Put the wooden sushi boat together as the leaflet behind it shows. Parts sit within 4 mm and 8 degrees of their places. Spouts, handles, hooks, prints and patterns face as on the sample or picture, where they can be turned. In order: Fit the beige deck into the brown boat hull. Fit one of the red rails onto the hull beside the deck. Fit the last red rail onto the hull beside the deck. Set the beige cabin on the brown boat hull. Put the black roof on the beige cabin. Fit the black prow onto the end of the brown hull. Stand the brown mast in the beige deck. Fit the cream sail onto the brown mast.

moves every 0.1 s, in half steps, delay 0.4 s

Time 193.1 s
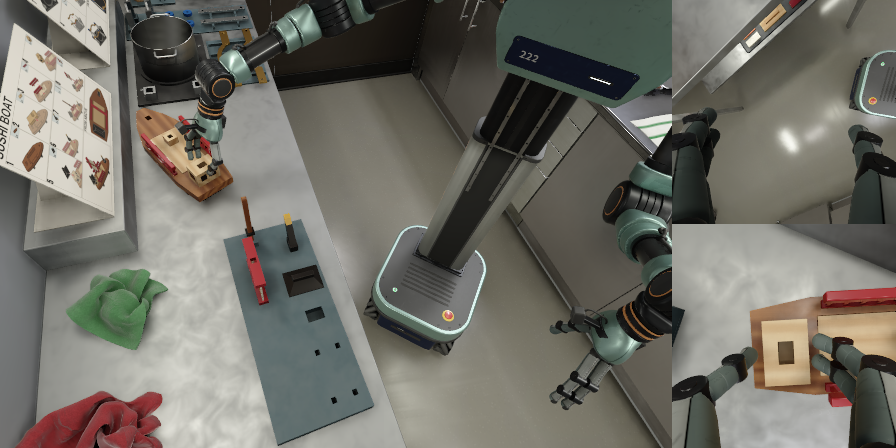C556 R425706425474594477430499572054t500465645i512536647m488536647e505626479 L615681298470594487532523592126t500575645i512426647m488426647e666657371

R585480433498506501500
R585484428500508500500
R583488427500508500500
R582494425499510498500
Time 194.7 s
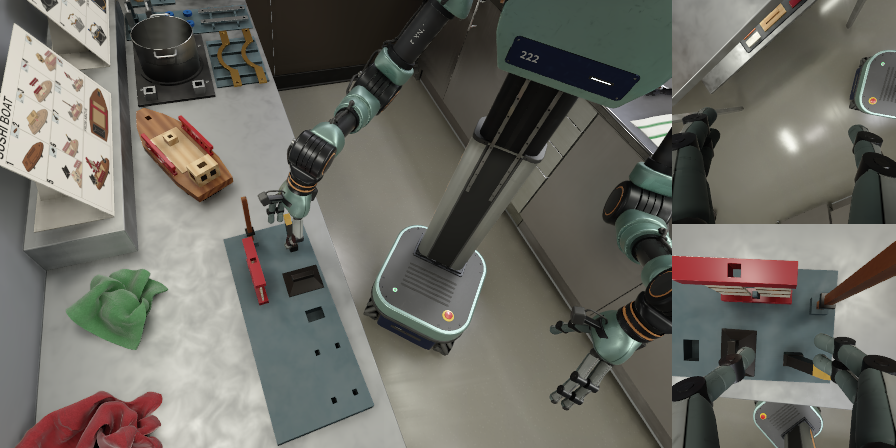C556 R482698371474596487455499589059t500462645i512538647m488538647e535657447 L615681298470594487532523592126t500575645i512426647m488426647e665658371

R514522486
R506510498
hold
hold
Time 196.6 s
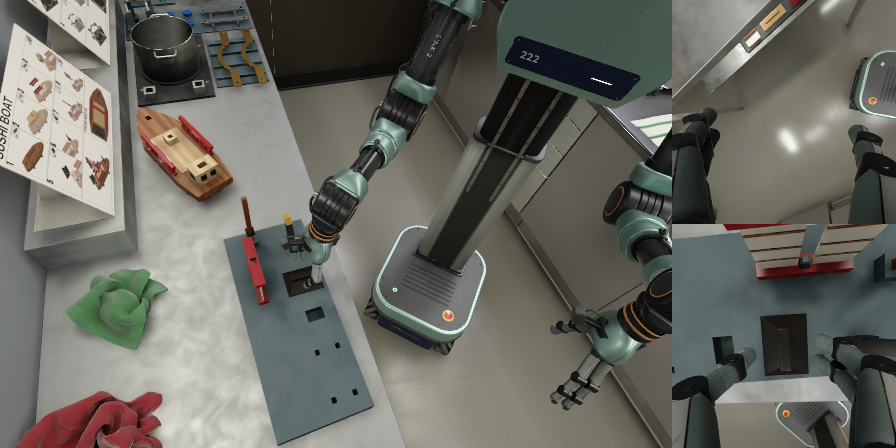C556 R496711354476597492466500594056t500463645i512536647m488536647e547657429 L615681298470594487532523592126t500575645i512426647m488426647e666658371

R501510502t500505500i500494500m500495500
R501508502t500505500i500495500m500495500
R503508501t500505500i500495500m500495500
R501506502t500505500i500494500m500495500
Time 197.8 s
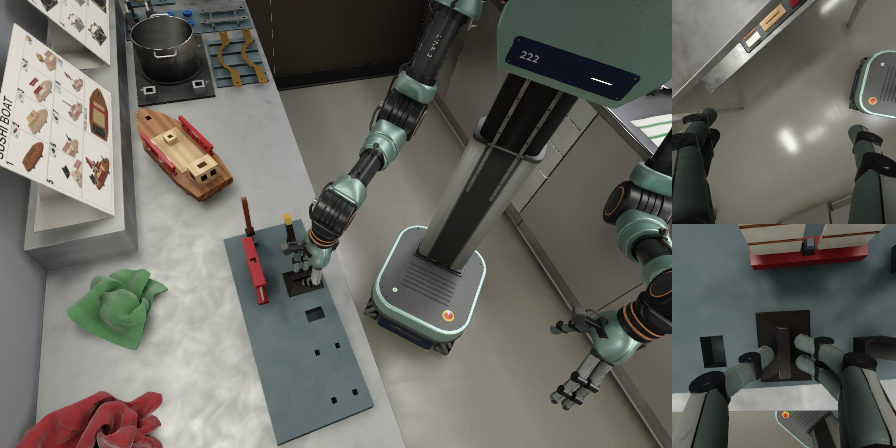C556 R496718354477597491466500594019t500482646i512518647m488519647e548657429 L615681298470594487532523592126t500575645i512426647m488426647e666658371

Rt500506497i500494497m500495498
Rt500517492i500486494m500488495
Rt500528485i500479489m500481490
Rt500529483i500478488m500479489
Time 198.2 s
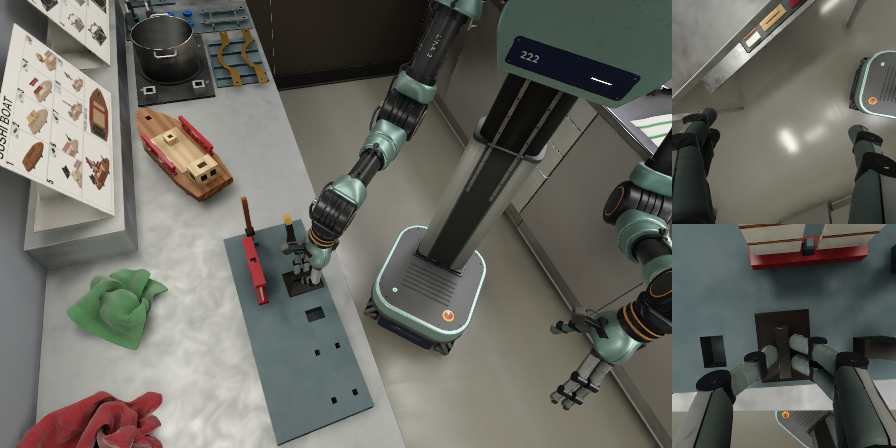C556 R496718354477597491466500594011t500486646i512513647m488514647e548657429 L615681298470594487532523592126t500575645i512426647m488426647e666658371

Ri500477489
Rt500528484
R503490501
R503482501
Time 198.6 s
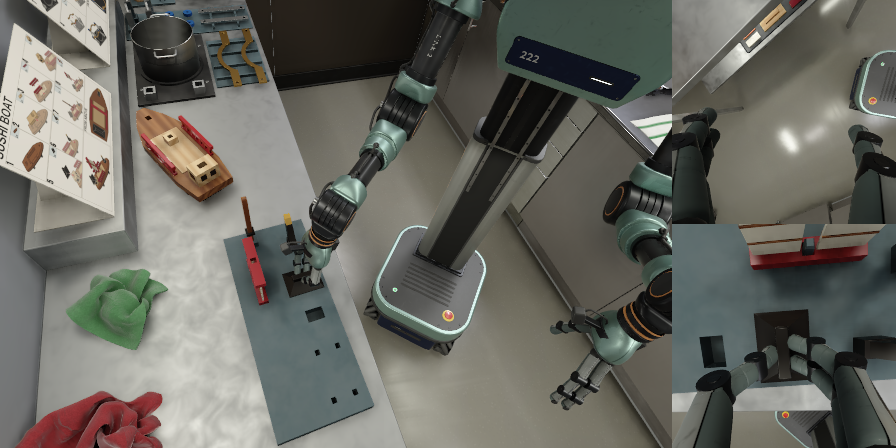C556 R496718354477597491466500594008t500487645i512511647m488512647e548657429 L615681298470594487532523592126t500575645i512426647m488426647e666658371

R501470502
R500460504
R498442516500496500500
R495428535500494500500
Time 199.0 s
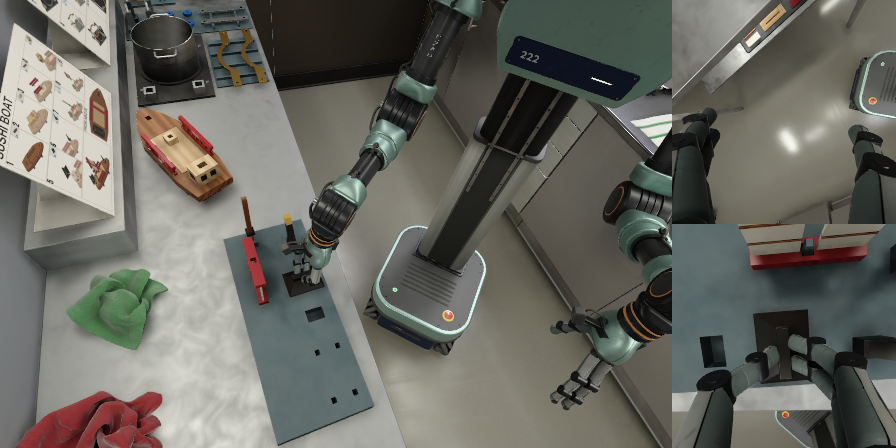C556 R496717354477597491466500594007t500488645i512512647m488512646e548657429 L615681298470594487532523592126t500575645i512426647m488426647e666658371

R485422558502490499500
R478426578502486499500
R465436590501482497500
R457444595501480497500
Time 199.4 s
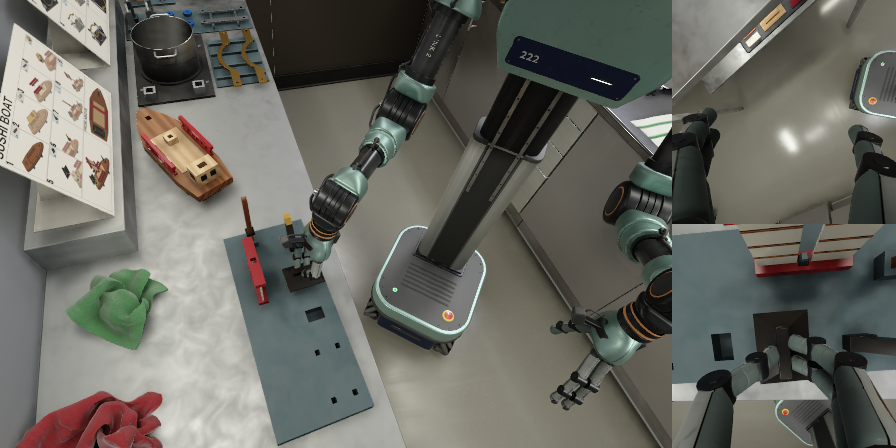C556 R496709355477597491465500594007t500488645i512512647m488512646e547658431 L615681298470594487532523592126t500575645i512426647m488426647e666658371

R448458595504480498500
R439468594504480498500
R431478591501480497500
R427484586499482498500
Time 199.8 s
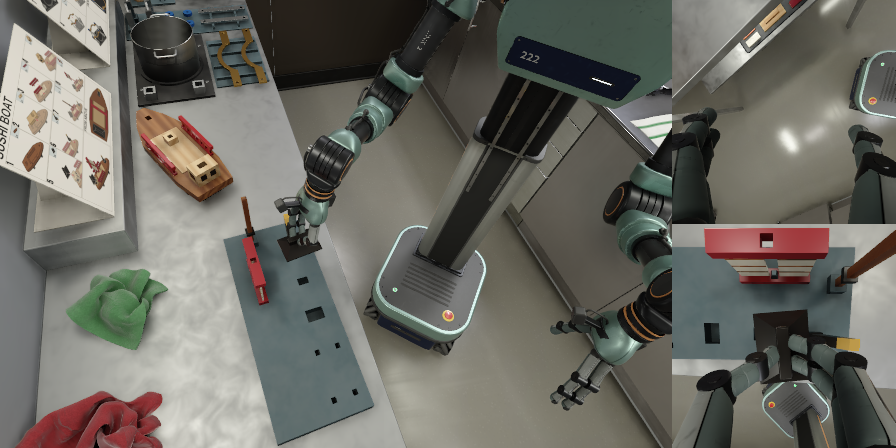C556 R492694369478597489456500590007t500488645i512512647m488512646e537658445 L615681298470594487532523592126t500575645i512426647m488426647e666658371

R423490581500484500500
R417496577500486500500
R413498572500486500500
R410500569498488501500
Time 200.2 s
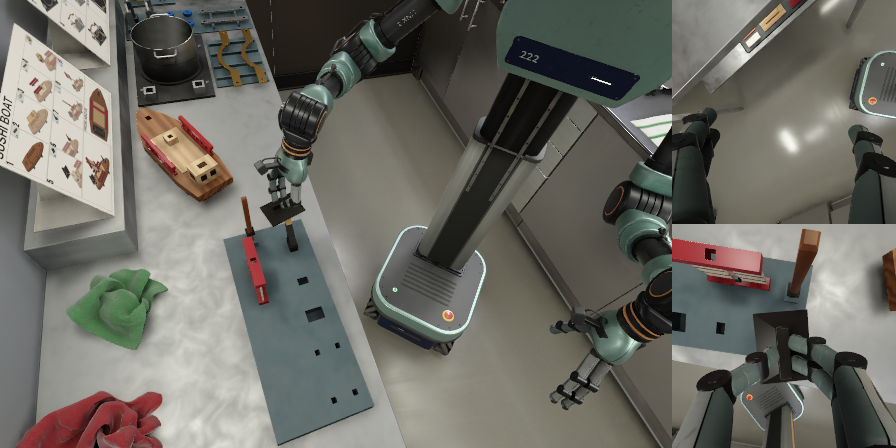C556 R479688388481597488444499583007t500488645i512512647m488512646e518645469 L615681298470594487532523592126t500575645i512426647m488426647e666657371

R408504566498492501500
R407506562499494503500
R403506559499494503500
R406506556499494503500
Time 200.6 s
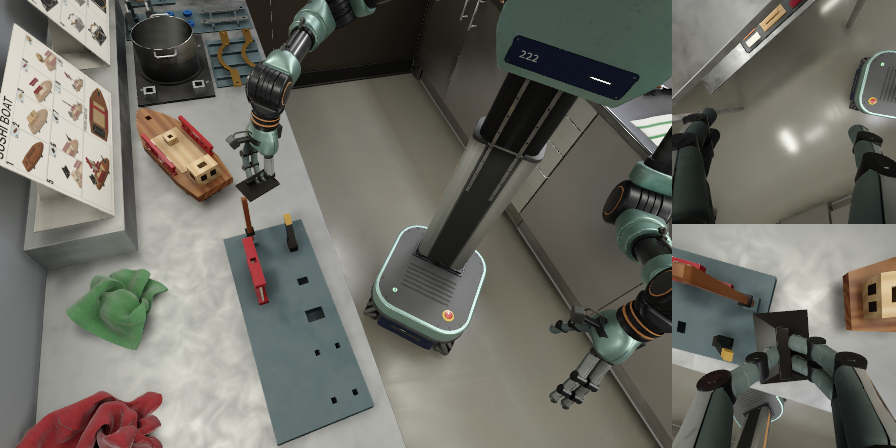C556 R462687404483597486435500576007t500488645i512512647m488512646e505622484 L615681298470594487532523592126t500575645i512426647m488426647e666657371

R416506547
R426506541499498503500
R449506528t500527485i500476488m500478489
R469506519
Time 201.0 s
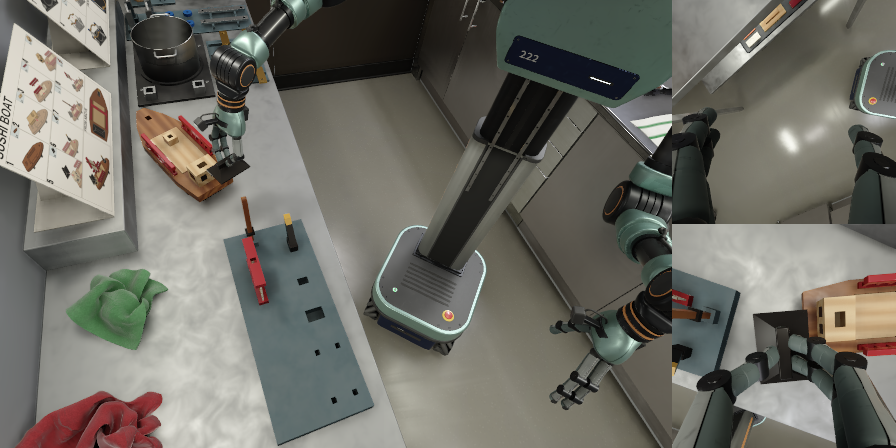C556 R442689416483597484431500572007t500488645i512512647m488512646e501613486 L615681298470594487532523592126t500575645i512426647m488426647e666657371

R487502510
R498498505
hold
hold
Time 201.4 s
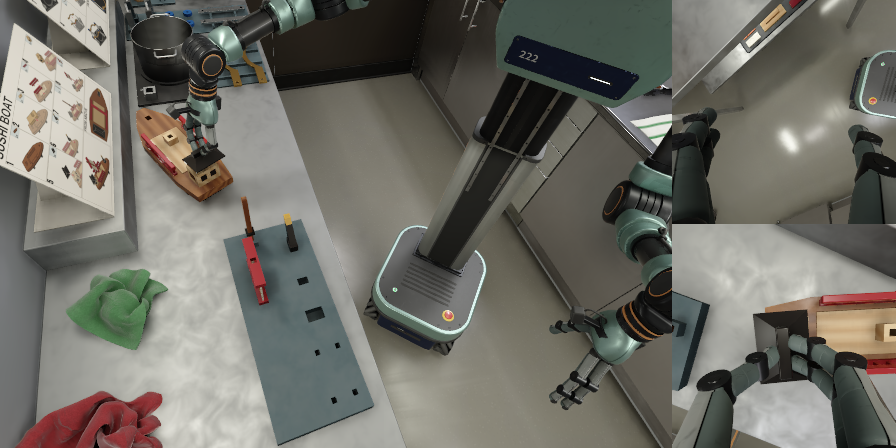C556 R427691425483597482430500571007t500488645i512512647m488512646e501618480 L615681298470594487532523592126t500575645i512426647m488426647e666657371

hold
hold
hold
R506496500
hold
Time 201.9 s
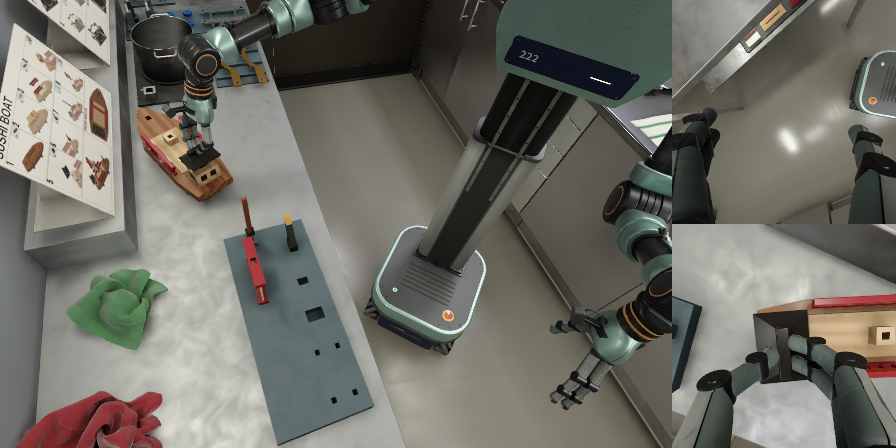C556 R424692426482597483430500571007t500488645i512512647m488512646e501619478 L615681298470594487532523592126t500575645i512426647m488426647e666657371

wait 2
R504502500503502503500
R504506500507506506500
R506510500507504506500
R504510500503502503500
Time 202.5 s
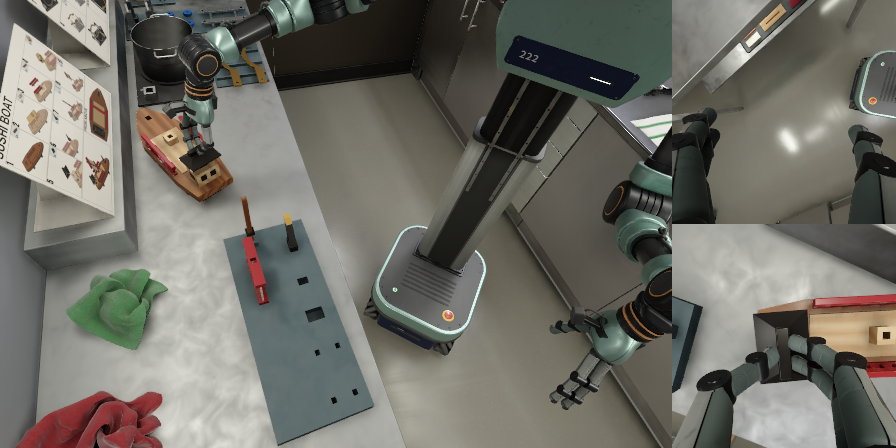C556 R425692426482597483430500571007t500488645i512512647m488512646e501619479 L615681298470594487532523592126t500575645i512426647m488426647e666657371

R504510500
R503508501
R503508503
R503508501
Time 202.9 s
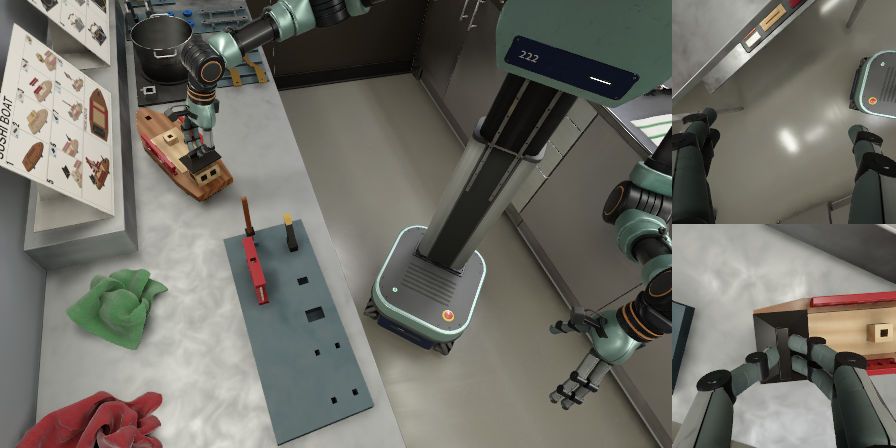C556 R425694426479597487431495573007t500488645i512512647m488512646e502621478 L615681298470594487532523592126t500575645i512426647m488426647e666657371

R504510500
R504512500
R504514500
R503516501
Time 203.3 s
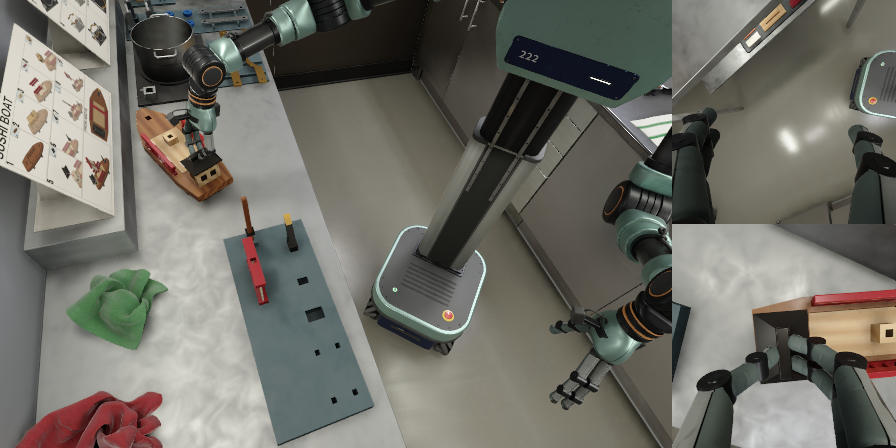C556 R425696426479597487432495573007t500488645i512512647m488512646e502623477 L615681298470594487532523592126t500575645i512426647m488426647e666657371

R502518499
R500516500
R502514499
R502514499500500500500
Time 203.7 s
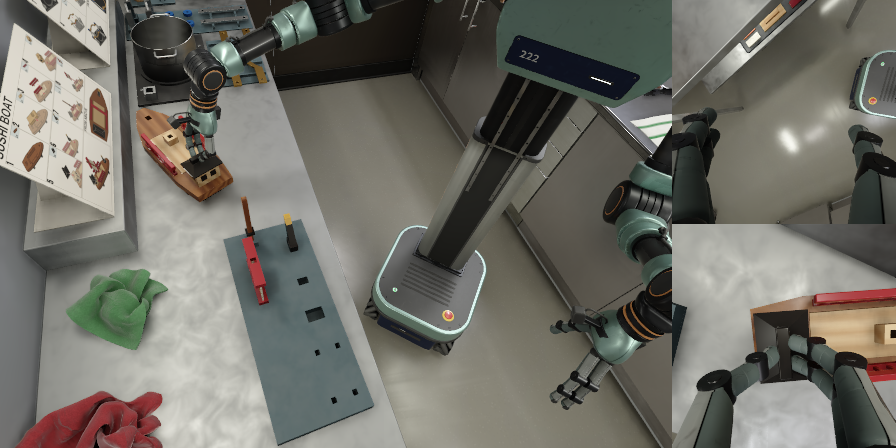C556 R425699426479597487432495573007t500488645i512512647m488512646e503624475 L615681298470594487532523592126t500575645i512426647m488426647e666657371

R503506501
R504498500t500526486
R504496500
hold
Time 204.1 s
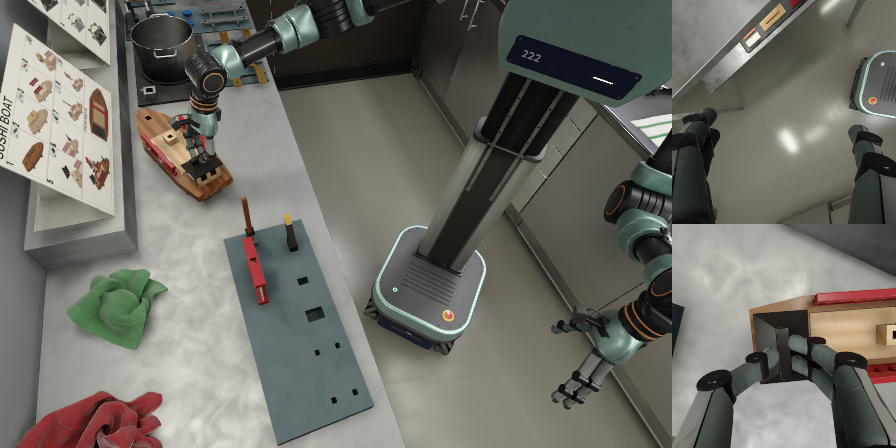C556 R425699426478597487432494573007t500488645i512512647m488512646e503626473 L616681298469594487532523592126t500575645i512426647m488426647e665657371

hold
hold
Rt500520490i500482491m500483492
R503496501t500507497i500493498m500494498
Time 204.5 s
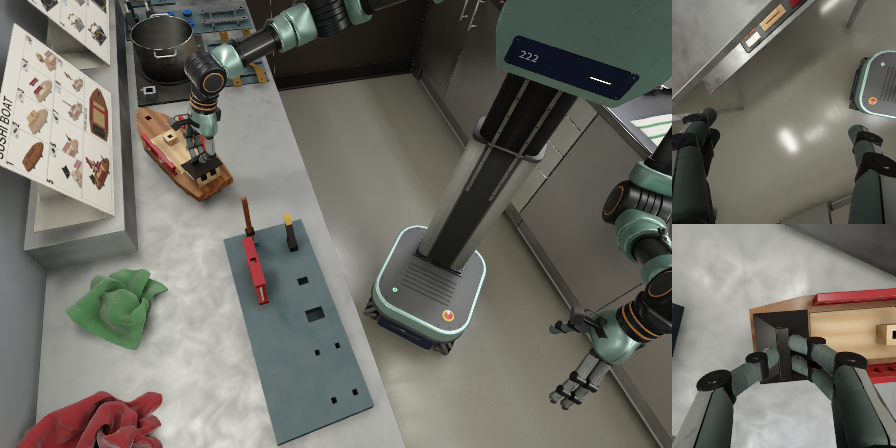C556 R425699426478597487432494573007t500488645i512512647m488512646e503625475 L615681298470594487532523592126t500575645i512426647m488426647e665657371

R503494501t500499500i500501500m500501500
R503492501t500498500i500502500m500502500
R504486500t500497500i500503500m500503500
R506478498t500496500i500504500m500504500
R516466491t500488500i500513499m500512500
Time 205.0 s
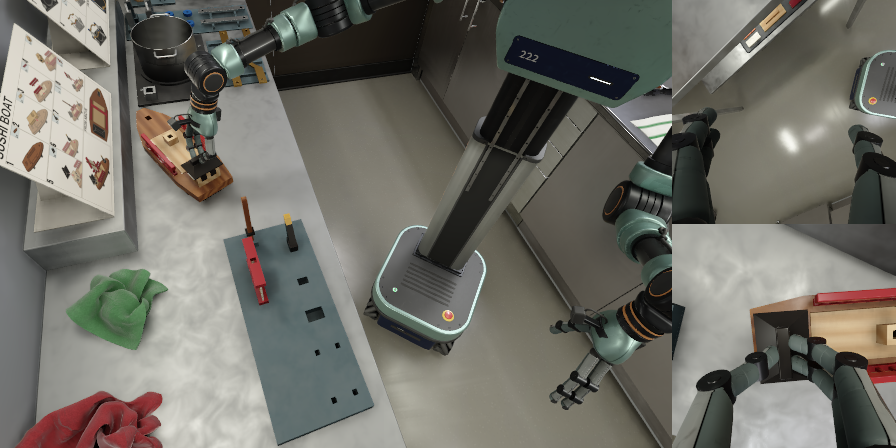C556 R425699426478597487432495573008t500487645i512512647m488513646e503625475 L615681298470594487532523592126t500575645i512426647m488426647e666657371

R531460481500498500500t500484500i500517499m500517499
R558462461502498499500m500513500
R579470444504498498500t500492500i500508500
R588478436504498498500
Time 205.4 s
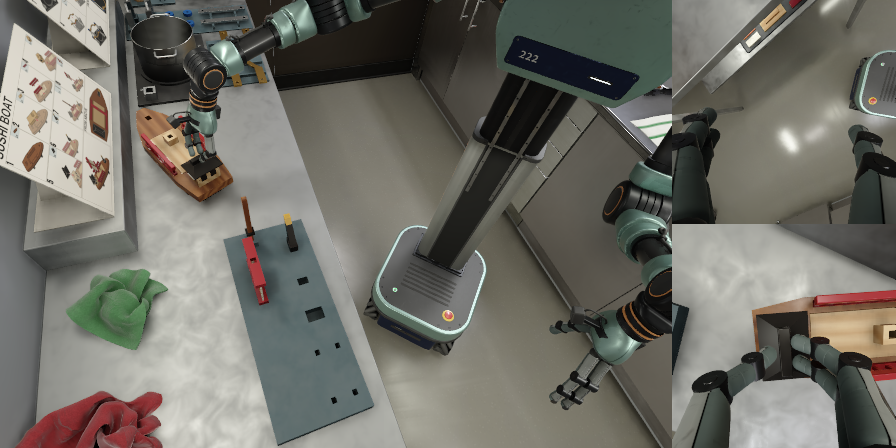C556 R425697425478597487432495573014t500484645i512515647m488516647e503624476 L615681298470594487532523592126t500575645i512426647m488426647e666657371

R592482430503498497500
R593488432503498497500t500499500
R591492432504496498500
R591494432504496498500
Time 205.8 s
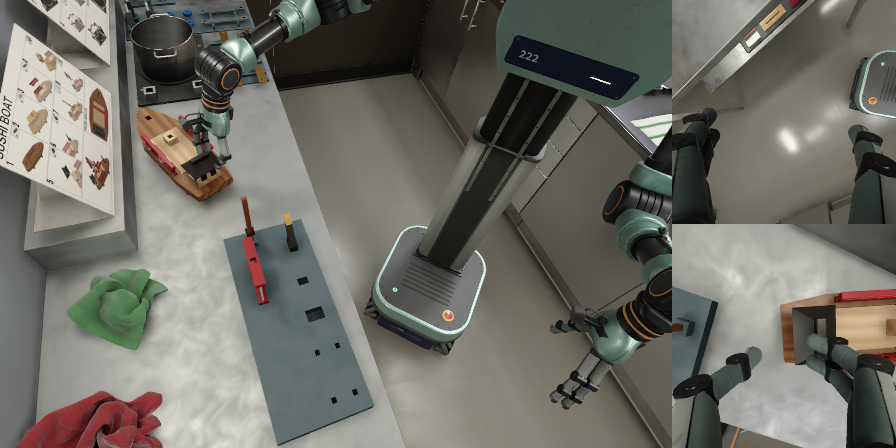C556 R435691418479597488431494572044t500469645i512531646m488530646e503621481 L615681298470594487532523592126t500575645i512426647m488426647e666657371

R592496430506496498500
R593496432506496498500
R595498431506496498500
R593500432506496498500
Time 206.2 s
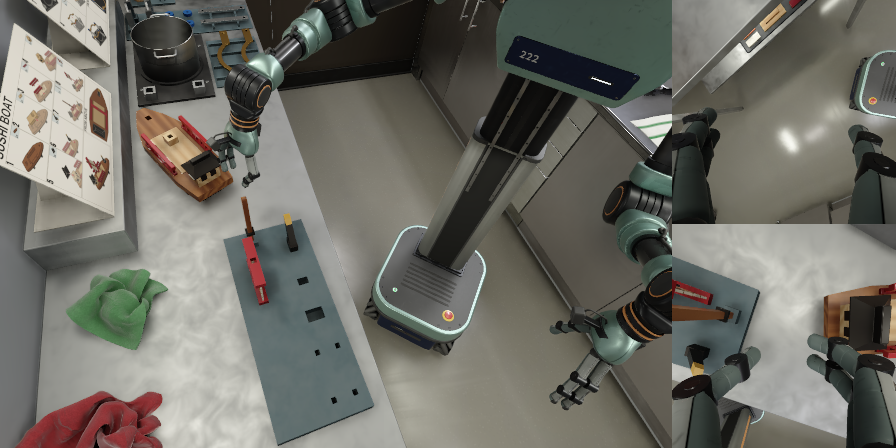C556 R453688403480598490430493571046t500468645i512531646m488531647e506628477 L615681298470594487532523592126t500575645i512426647m488426647e666657371

R593502432
R591504432503498497500
R592506430505496496500
R592506430506496498500
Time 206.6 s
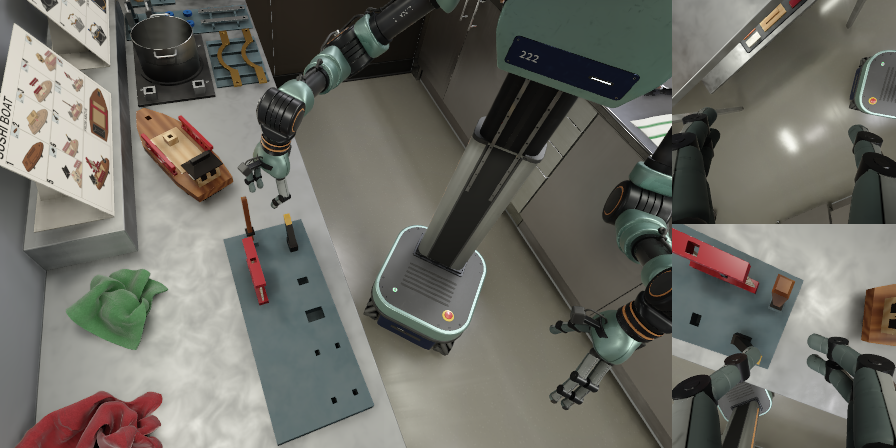C556 R474688387482598494427491568046t500468645i512531646m488531647e516643464 L615681298470594487532523592126t500575645i512426647m488426647e665657371

R593508432
R590510435504498498500
R588510436504498498500
R576508443
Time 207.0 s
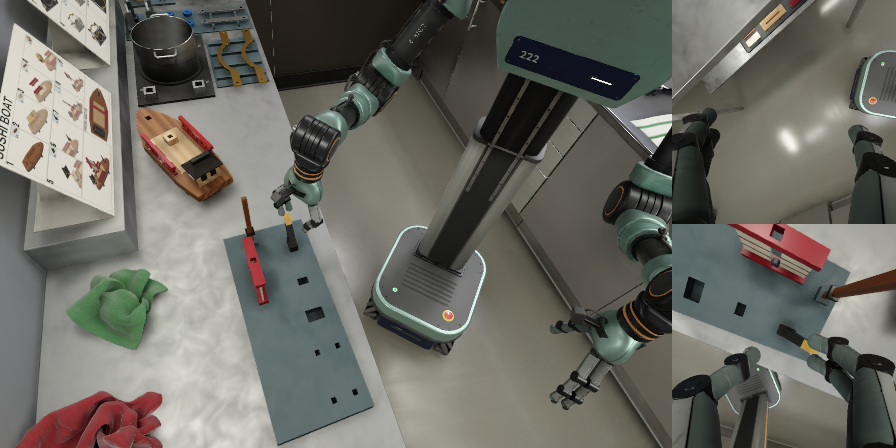C556 R490689375484599496426491567046t500468645i512531646m488531647e531655446 L615681298470594487532523592126t500575645i512426647m488426647e665658371

R565510452502498499500
R544506469
R527502482
R512500493
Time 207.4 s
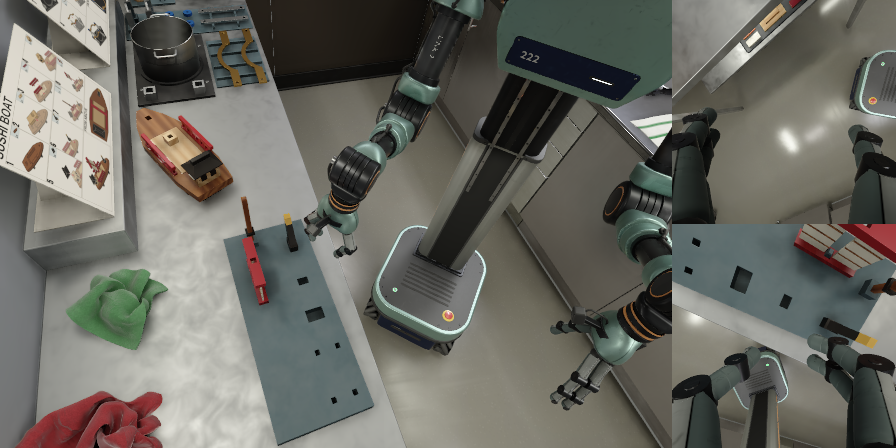C556 R510692359485599499425490565046t500468645i512531646m488531647e550658430 L615681298470594487532523592126t500575645i512426647m488426647e665658371

hold
hold
hold
hold
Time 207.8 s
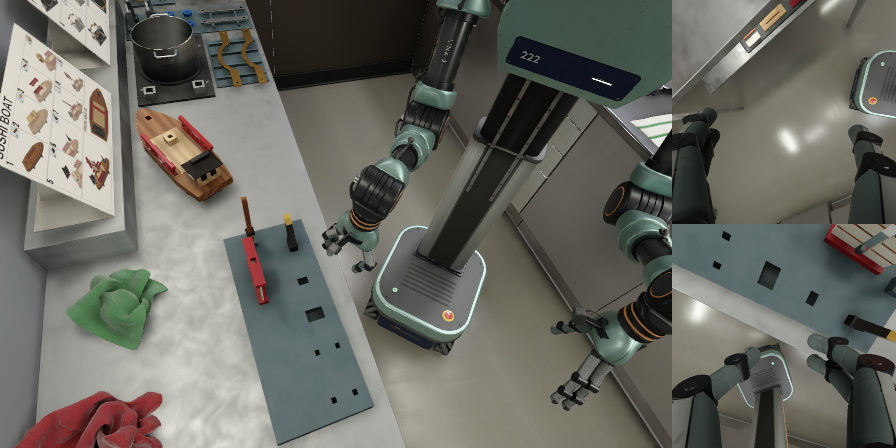C556 R518693352485599499424489564046t500468645i512531646m488531647e560657422 L615681298470594487532523592126t500575645i512426647m488426647e666658371

hold
R500500504
R498500505
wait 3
B499498501
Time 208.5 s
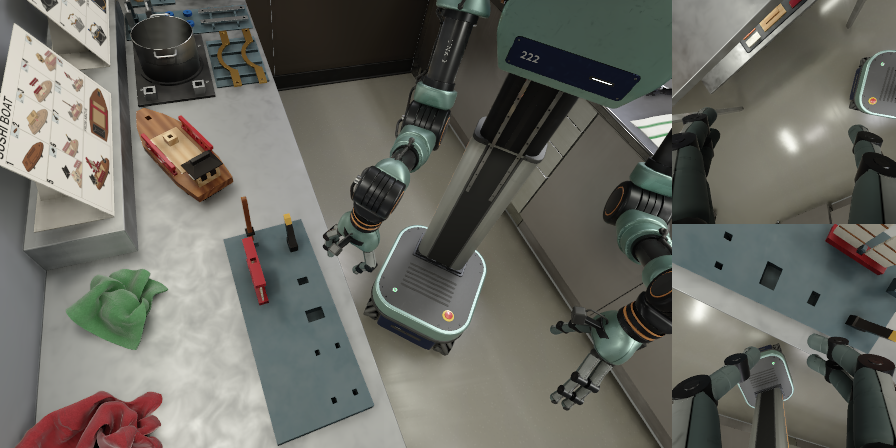C556 R518693352485599499424489564046t500468645i512531646m488531647e560657422 L615681298470594487532523592126t500575645i512426647m488426647e666658371

B496490504
B491479509
B487466514
B483456518
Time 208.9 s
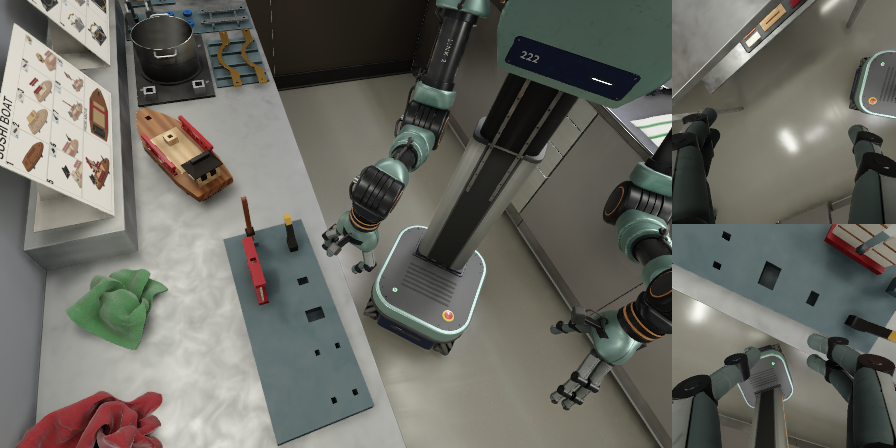C556 R518693352485599499424489564046t500468645i512531646m488531647e560657422 L615681298470594487532523592126t500575645i512426647m488426647e666658371

B479447522
R495500504 B476440525
B476437526
B476437526
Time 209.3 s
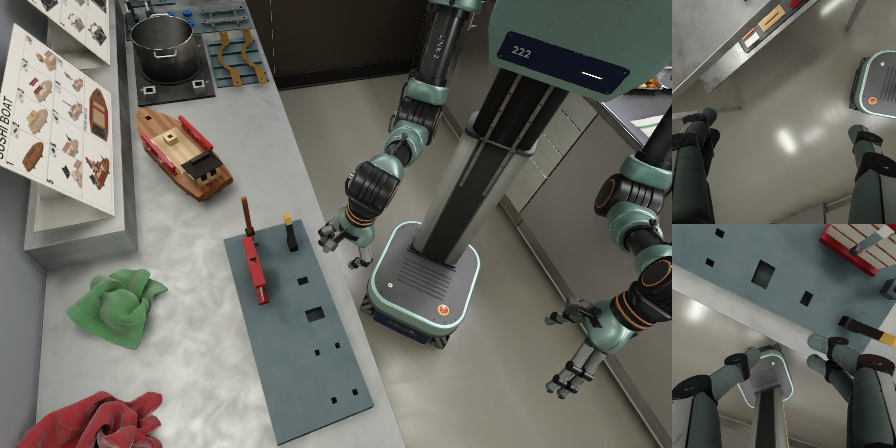C556 R515693356485599499422489562046t500468645i512531646m488531647e555657427 L613681304470594487530523593126t500575645i512426647m488426647e662658378

B477439525
B478442524
B481450521
B484458518
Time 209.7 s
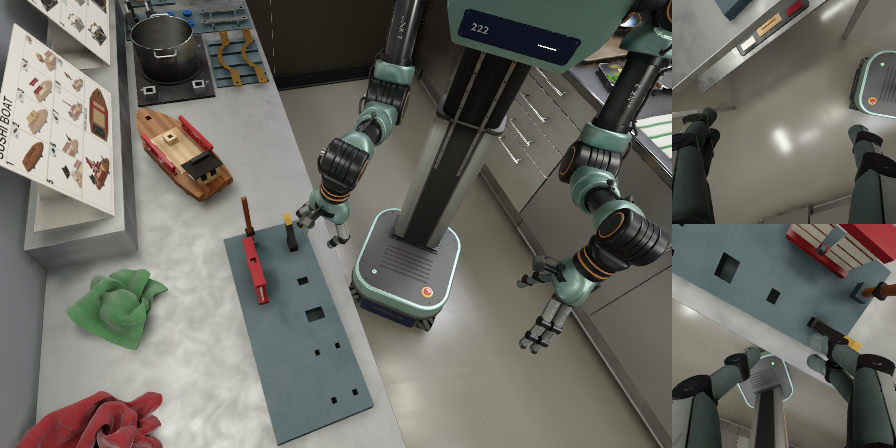C556 R502693368486599498418489556046t500468645i512531646m488531647e539657440 L604681324471594484523523595126t500575645i512426647m488426647e649658398

B488469513
B493482507
hold
hold
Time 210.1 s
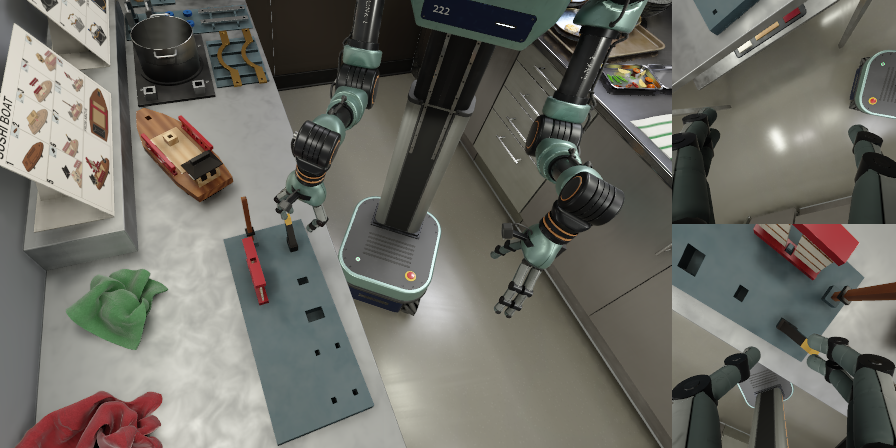C556 R490693377486599497414490551046t500468645i512531646m488531647e522657452 L595681340472594482517523596126t500575645i512426647m488426647e635657418

hold
hold
hold
hold
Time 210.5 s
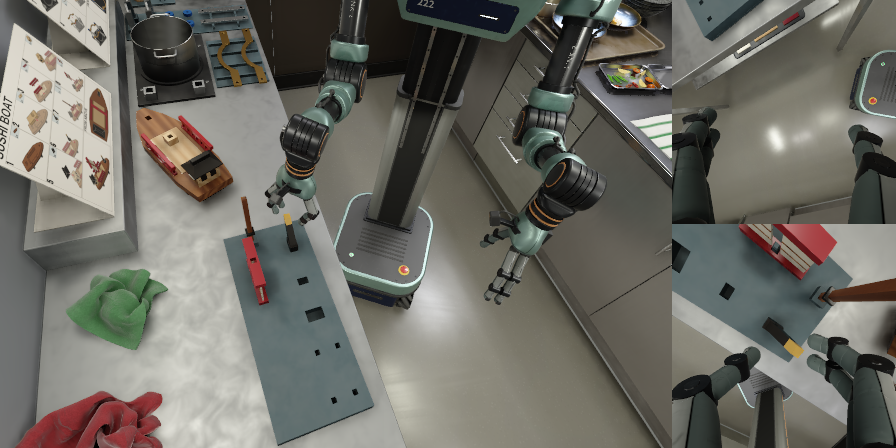C556 R486693380486599496414490549046t500468645i512531646m488531647e516657456 L592681344473594482515523596126t500575645i512426647m488426647e629657425

hold
hold
hold
hold
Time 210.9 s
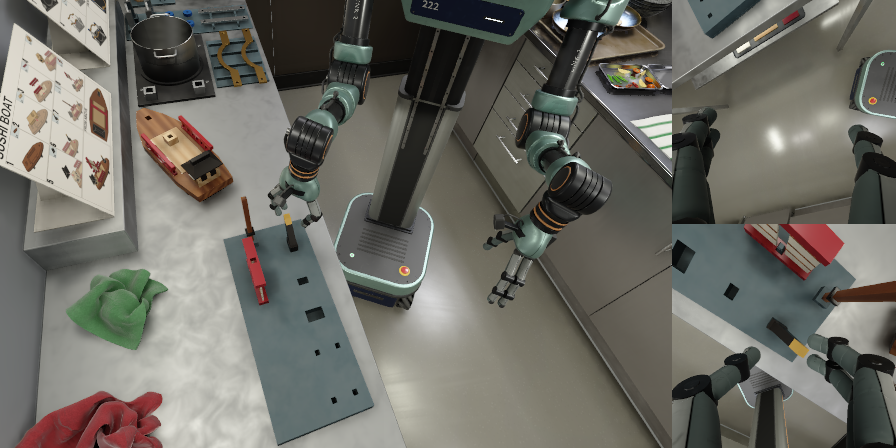C556 R488693379486599497414489549046t500468645i512531646m488531647e516657456 L593681343472594482515523596126t500575645i512426647m488426647e629658425

R501498502504492500500
R498500501509484501500
R500506500513476499500
R499512498517470499500
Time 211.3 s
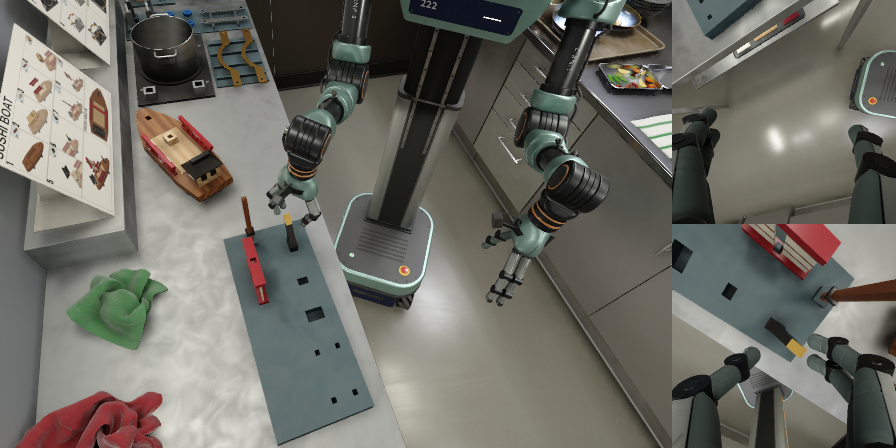C556 R487693380486599497414489549046t500468645i512531646m488531647e516657456 L593681344473594482515523596126t500575645i512426647m488426647e629658425

R500516500519468499500
R501516497518466497500
R500516500518466497500
R500514500518466497500
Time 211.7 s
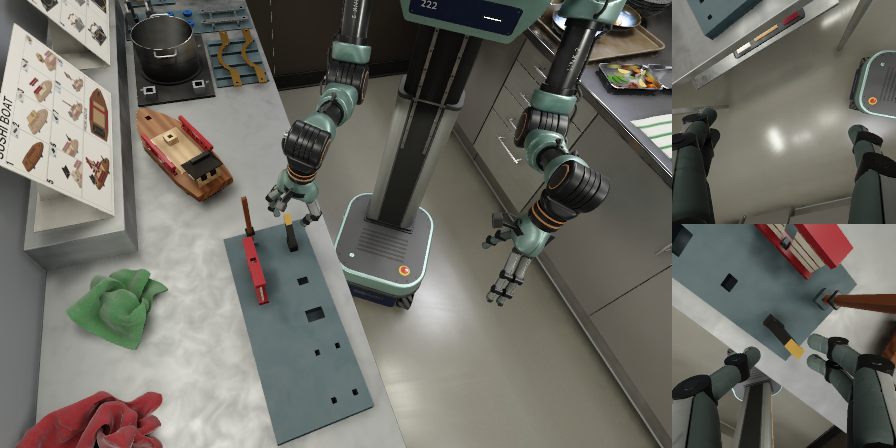C556 R487694380486599502408487537046t500468645i512531646m488531647e515656454 L593681344472594482515523596126t500575645i512426647m488426647e629658425

R501514502519466494500
R500512500519466492500
R500514500519466492500
R500516500519466492500
